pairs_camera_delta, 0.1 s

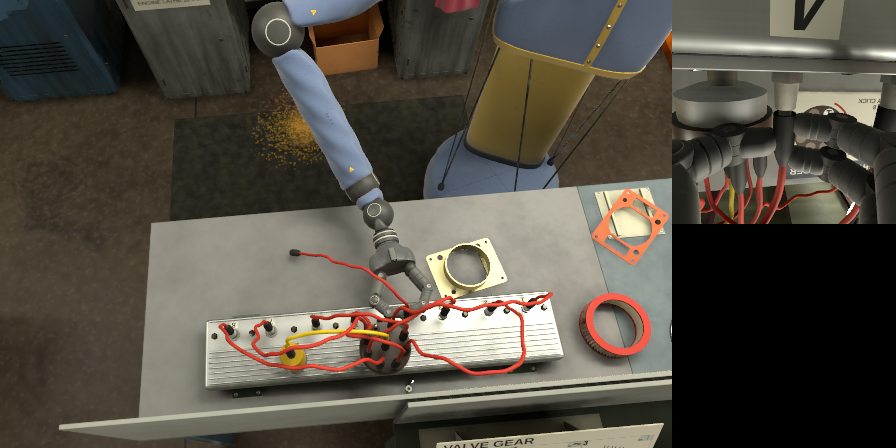R 164 210 1242, 22 88 -41, 97 -23 4, 9, tips 0 -17 158, 15 15 159, -15 14 160. Base. Camera 1350, -3 -41 -91

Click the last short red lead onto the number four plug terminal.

position x=+0 y=+6 z=+12 rotation rx=+0.2 ry=-0.1 rz=+0.1 grip=-9 thumb thumb_x=+0 thumb_y=+22 thumb_z=-15 index index_x=+0 index_y=-20 index_z=-11 middle middle_x=+0 middle_y=-19 middle_z=-11
